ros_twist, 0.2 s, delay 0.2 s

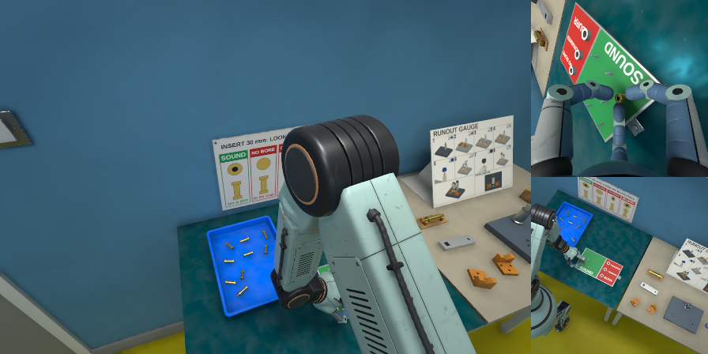R 320 -134 34, 4 -71 -70, -5 70 -71, 19, tips 0 -18 132, 15 9 132, -15 9 133. Base. Camera 55 184 732, 74 -24 -63, -31 -95 0

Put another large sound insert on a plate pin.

twist: {linear: {x: 0.110, y: 0.075, z: 0.078}, angular: {x: 0.40, y: 0.06, z: 0.03}}
gripper: {position: 0.019}
thumb: {thumb_x: 0.000, thumb_y: 0.000, thumb_z: 0.000}
index: {index_x: 0.000, index_y: 0.000, index_z: 0.000}
middle: {middle_x: 0.000, middle_y: 0.000, middle_z: 0.000}
cmd_vel: {linear: {x: 0.000, y: 0.000}, angular: {z: 0.00}}
